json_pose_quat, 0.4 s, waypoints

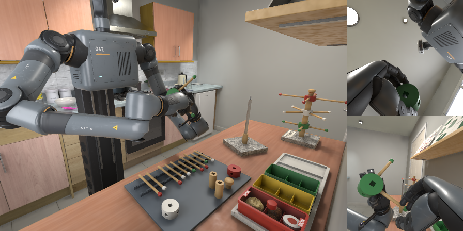R 473 40 294, -33 67 -66, 47 73 50, 22, tips 17 27 123, 25 66 124, 6 66 124, -13 40 66. L 393 105 330, 0 -90 43, 33 -40 -85, 46, tips 16 -14 124, 26 -77 125, 6 -76 124, -14 -43 56. Base. Camera 873 -457 474, -62 72 -30, 76 65 0
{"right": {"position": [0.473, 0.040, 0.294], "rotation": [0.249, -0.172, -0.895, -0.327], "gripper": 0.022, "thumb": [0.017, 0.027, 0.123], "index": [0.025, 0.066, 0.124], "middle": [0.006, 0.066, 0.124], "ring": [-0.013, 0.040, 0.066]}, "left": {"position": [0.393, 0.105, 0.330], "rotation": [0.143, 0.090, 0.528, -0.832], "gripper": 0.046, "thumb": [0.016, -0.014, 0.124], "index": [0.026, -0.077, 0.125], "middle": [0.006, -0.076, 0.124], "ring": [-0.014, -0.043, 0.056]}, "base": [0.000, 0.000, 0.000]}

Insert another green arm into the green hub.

{"right": {"position": [0.473, 0.040, 0.214], "rotation": [0.171, -0.153, -0.941, -0.248], "middle": [0.006, 0.067, 0.124]}, "left": {"position": [0.393, 0.108, 0.328], "rotation": [0.260, 0.138, 0.558, -0.776], "gripper": 0.031, "thumb": [0.021, -0.055, 0.111], "index": [0.025, -0.055, 0.120], "middle": [0.005, -0.054, 0.116], "ring": [-0.013, -0.043, 0.056]}}
